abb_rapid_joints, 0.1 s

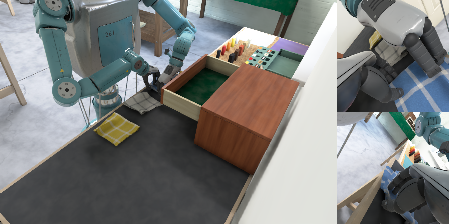R joints 49 27 -75 120 50 -59 -13, 319 41 18, 9 10 -99, -5 99 10, 25, tips 15 27 125, 21 68 125, 4 67 125. L joints 49 31 -61 110 63 -70 -26, 401 42 16, 5 5 -100, -3 100 5, 26, tips 15 -27 124, 21 -67 125, 4 -67 125. Torso joints 276. Base. Camera 926 -669 687, -43 61 -67, 78 62 6
T_ROB_R: MoveAbsJ [49.1,27.2,-74.6,120.1,50.0,-58.6,-12.6], vmax, fine, tool0;
T_ROB_R: g_MoveTo 25.4;
T_ROB_R: Set_thumb [15.1,26.8,124.7];
T_ROB_R: Set_index [21.2,67.5,125.1];
T_ROB_R: Set_middle [3.9,66.9,125.0];
T_ROB_L: MoveAbsJ [49.2,31.0,-60.5,110.1,62.8,-69.6,-26.3], vmax, fine, tool0;
T_ROB_L: g_MoveTo 25.6;
T_ROB_L: Set_thumb [15.2,-26.6,124.1];
T_ROB_L: Set_index [21.4,-67.0,125.4];
T_ROB_L: Set_middle [4.1,-67.4,124.9];
Set_torso [276.2];
Set_base [0.0,0.0,0.0];

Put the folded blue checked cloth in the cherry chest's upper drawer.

T_ROB_R: MoveAbsJ [49.0,27.2,-74.7,120.0,50.0,-58.4,-12.8], vmax, fine, tool0;
T_ROB_R: g_MoveTo 17.3;
T_ROB_R: Set_thumb [15.1,32.8,124.7];
T_ROB_R: Set_index [21.2,63.5,125.1];
T_ROB_R: Set_middle [3.9,62.9,125.0];
T_ROB_L: MoveAbsJ [49.2,31.0,-60.6,110.0,62.7,-69.6,-26.4], vmax, fine, tool0;
T_ROB_L: g_MoveTo 18.8;
T_ROB_L: Set_thumb [15.2,-30.6,124.1];
T_ROB_L: Set_index [21.4,-62.0,125.4];
T_ROB_L: Set_middle [4.1,-63.4,124.9];
